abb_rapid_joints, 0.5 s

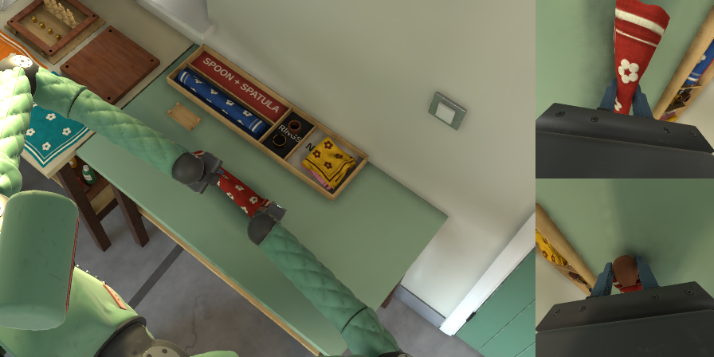R joints 59 43 -93 119 28 -61 -5, 657 -52 27, 48 27 -83, -87 0 -50, 40. L joints 65 48 -99 121 32 -72 -3, 657 158 32, 47 0 -88, 88 2 47, 25. Torso joints 735. Base. Camera 16 -562 1809, 36 30 -88, 64 -77 0
T_ROB_R: MoveAbsJ [58.6,43.0,-92.6,119.2,28.4,-60.9,-5.2], vmax, fine, tool0;
T_ROB_R: g_MoveTo 39.7;
T_ROB_L: MoveAbsJ [65.2,48.3,-98.9,121.3,31.5,-72.0,-2.8], vmax, fine, tool0;
T_ROB_L: g_MoveTo 25.1;
Set_torso [734.7];
Set_base [0.0,0.0,0.0];

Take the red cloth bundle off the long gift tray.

T_ROB_R: MoveAbsJ [58.5,43.0,-92.7,119.1,28.5,-60.8,-5.0], vmax, fine, tool0;
T_ROB_R: g_MoveTo 0.5;
T_ROB_L: MoveAbsJ [65.2,48.3,-98.9,121.3,31.5,-71.9,-3.0], vmax, fine, tool0;
T_ROB_L: g_MoveTo 21.2;
Set_base [0.1,0.1,0.0];
